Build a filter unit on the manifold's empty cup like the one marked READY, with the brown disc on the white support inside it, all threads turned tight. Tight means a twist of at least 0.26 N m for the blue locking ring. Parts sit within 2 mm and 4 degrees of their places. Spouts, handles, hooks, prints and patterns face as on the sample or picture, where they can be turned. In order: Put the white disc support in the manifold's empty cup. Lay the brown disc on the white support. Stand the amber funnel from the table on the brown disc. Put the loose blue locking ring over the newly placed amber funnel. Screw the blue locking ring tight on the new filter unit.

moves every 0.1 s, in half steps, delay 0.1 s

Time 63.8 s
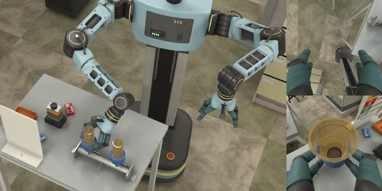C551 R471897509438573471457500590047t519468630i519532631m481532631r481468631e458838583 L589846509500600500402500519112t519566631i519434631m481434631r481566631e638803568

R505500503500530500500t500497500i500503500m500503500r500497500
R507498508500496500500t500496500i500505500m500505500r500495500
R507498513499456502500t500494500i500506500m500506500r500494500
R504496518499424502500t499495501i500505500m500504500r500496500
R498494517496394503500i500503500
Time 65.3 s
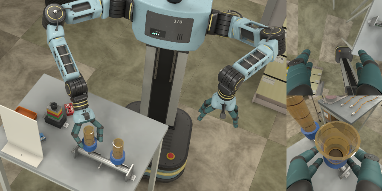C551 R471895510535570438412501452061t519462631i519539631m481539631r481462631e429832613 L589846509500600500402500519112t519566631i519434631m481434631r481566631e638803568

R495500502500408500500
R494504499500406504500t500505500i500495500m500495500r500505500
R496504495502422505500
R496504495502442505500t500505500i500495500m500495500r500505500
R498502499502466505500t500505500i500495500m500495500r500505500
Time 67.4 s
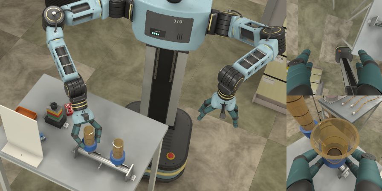C551 R470896510521571433405500470045t519470630i519531631m481532631r481468631e429833613 L589846509500600500402500519112t519566631i519434631m481434631r481566631e638803568

R517490507496622498500e545514424
R522494509498636499500e573510392
R523496508501642498500
R522498505504644500500
R517500502505634498500
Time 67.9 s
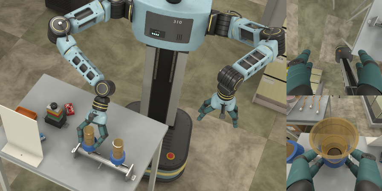C551 R471897510464572440415501552046t519470630i519531631m481532631r481468631e443836594 L589846509500600500402500519112t519566631i519434631m481434631r481566631e638803568

R512500499504622500500t499507499i500487497m500487498r500512498
R508500498503594499500t500503500i500496500m500496500r500504500
R504500500503564499500t500499500i500501500m500501500r500499500
R504500505500526500500t500497500i500503500m500503500r500497500
R506500510500492500500t500495500i500505500m500505500r500495500
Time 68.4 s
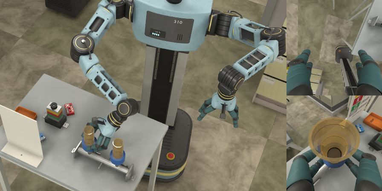C551 R472897509435573479469500595049t519468631i519533632m481534631r481467631e462840581 L589846509500600500402500519112t519566631i519434631m481434631r481566631e638803568

R506498514500454500500t499493500i500506500m500506500r500494500
R504496518499420502500t499494500m500503500r500496500
R498494517496392503500t499497500
R491494513496372503500i500501500
R484490505494362503500
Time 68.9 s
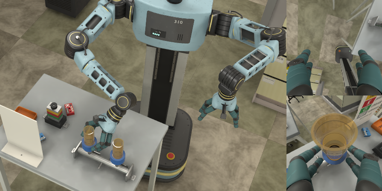C551 R473896510449572453432501574062t519461631i519539632m481538631r481462631e446837592 L590846509500600500402500519112t519566631i519434631m481434631r481566631e638803568

R479488500492358502500e390480630
R480490496494364503500e419476615 Le496498498
R484494496496372503500t500501500
R490494497496388498500
R495492497496406495500
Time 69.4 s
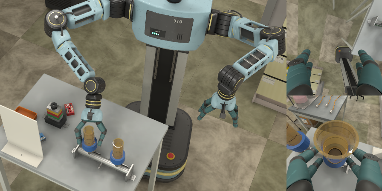C551 R471896510507571430401499490062t518461631i519539632m481538631r481462631e430832612 L589846509500600500402500519112t519566631i519434631m481434631r481566631e638803568

R497492496494416494500
R496494498495418497500
R497498501496412498500
R496502500499406502500
R495504497503410504500t500505500i500496499m500495500r500505500
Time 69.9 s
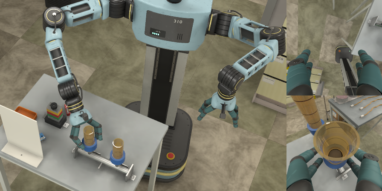C551 R471896510546571446424501435061t518461631i519539632m481539631r481462631e430838611 L589846509500600500402500519112t519566631i519434631m481434631r481566631e638803568

R494504494502426505500
R496502495502448505500t500505501i500495500m500495500r500505500
R497502501502470505500t500505500i500495500m500495500r500505500
Rt501500500i500495500m500495500r500501500
Rt500499500i500495500m500500499
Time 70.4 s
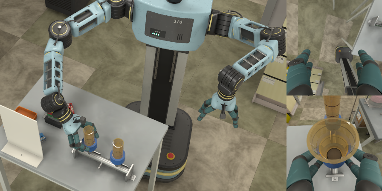C551 R470897509562573471457500410050t518467631i519534631m481534631r481466631e437842601 L589846509500600500402500519112t519566631i519434631m481434631r481566631e638803568

Rt500501500i500498500m500498500r500502500
Rt500507499i500492499m500491499r500509499
R501498503t500511498i500485497m500485497r500516497
R503496504499510497500t500512497i500482496m500482496r500518496
R505494507497522494500
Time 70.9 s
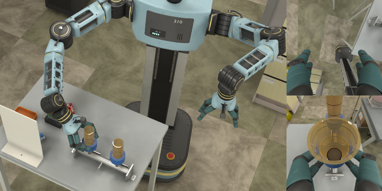C551 R470897509562573471458500409047t519469631i519532631m481532631r481468631e437842601 L589846509500600500402500519112t519566631i519434631m481434631r481566631e638803568

R509492509495546493500t500511498
R512488511494568490500
R512486511495584493500
R514486507497590494500
R512486504496588495500
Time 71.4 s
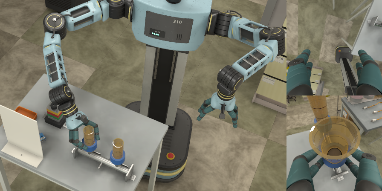C551 R470897510545571446423500437046t519469631i519532631m481532631r481468631e429837612 L589846509500600500402500519112t519566631i519434631m481434631r481566631e638803568

R508484502495582497500
R507484499495582497500e500488496
R509484500495590497500e510510481 Le496500498
R512486504495608497500e523522456 Le495500497
R519488508496624498500e550514418
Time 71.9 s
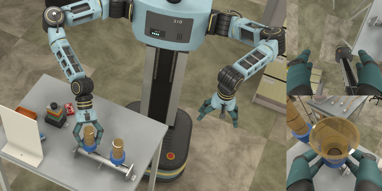C551 R471897510506571430400500492046t519469631i519532631m481532631r481468631e430834611 L589846509500600500402500519112t519566631i519434631m481434631r481566631e638803568

R522492509501636498500e581514385
R523496508503644499500e611514367
R522498505505644498500
R518500500504634500500
R513500498503616499500t499506499i500489498m500488498r500511498
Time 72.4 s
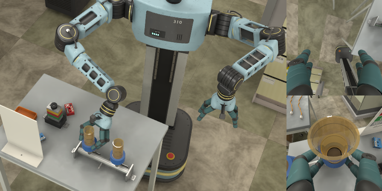C551 R471897509448573456436501577046t519469631i519532631m481532631r481468631e449837588 L589846509500600500402500519112t519566631i519434631m481434631r481566631e638803568

R507500499503588499500t500502500i500497500m500497500r500502500
R504500500501558498500t500498500i500501500m500502500r500498500
R504500505500520500500t500497500i500503500m500504500r500496500
R506500510500484500500t500494500i500506500m500506500r500494500
R507498517502446501500t500493500i500506500
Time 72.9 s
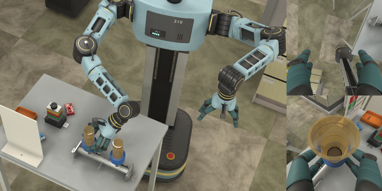C551 R472897509436573477467501594054t519465631i519536631m481536631r481465631e461840581 L589846509500600500402500519112t519566631i519434631m481434631r481566631e638803568

R503496520499414502500t499495500m500503500
R495494518498388504500t499498500i500502500m500501500
R489492512495370502500
R482488504492360502500t500501500i500499500
R479488498492358502500
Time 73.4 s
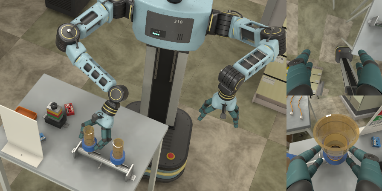C551 R472896510467571438412501548062t518461631i519539631m481539631r481462631e439835598 L589846509500600500402500519112t519566631i519434631m481434631r481566631e638803568

R480492496495364502500e425476607 Le495500497
R485494494496376503500e457468572 Le495500497
R492494498496394498500
R496492498495410497500
R496492498496418495500e494526511 Le496500498
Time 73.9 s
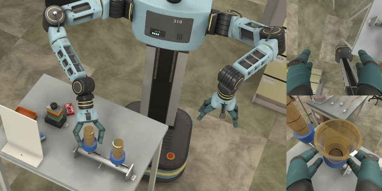C551 R471896510524571433406500467061t519462631i519539631m481539631r481461631e429830613 L589846509500600500402500519112t519566631i519434631m481434631r481566631e637803568

R497496501496418495500
R495500502498412499500
R494502499499406502500
R493504496500412504500t500505500i500495500m500495500r500505500
R496504495502428505500
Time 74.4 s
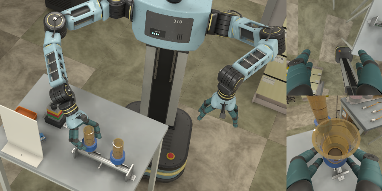C551 R470897510556571458440500420059t519462631i519538631m481538631r481462631e432840608 L589846509500600500402500519112t519566631i519434631m481434631r481566631e637803568

R497502496502452505500t500505500m500495500r500505500
Rt500505500i500495500m500495500r500505500
R499500502501490503500t500502500i500495500m500495500r500505500
Rt500499500i500495500m500499500r500500499
Rt500503500i500496499m500496499r500504499
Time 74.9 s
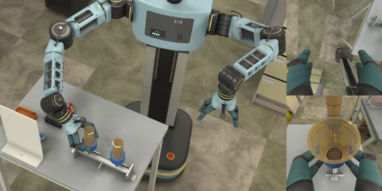C551 R470897509562573471458500409050t519467631i519533632m481534631r481466631e437842601 L589846509500600500402500519112t519566631i519434631m481434631r481566631e638803568

Rt500508499i500490498m500489498r500511498
R501498503500502500500t500512498i500484496m500483497r500518497
R503496506499512497500t500512498i500483496m500483497r500518497
R505494507498524495500
R511490510495550493500
R512488511494572490500e455472569
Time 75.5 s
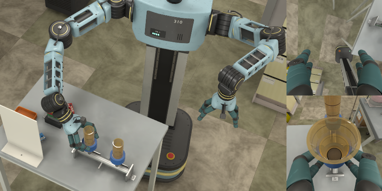C551 R470897509561572466451500413046t519469631i519531631m481532631r481468631e434842605 L589846509500600500402500519112t519566631i519434631m481434631r481566631e638803568

R513486509495584493500
R512486507497588494500
R512486504497584496500
R508486502495580497500e498456504
R507486499494578499500e503482495
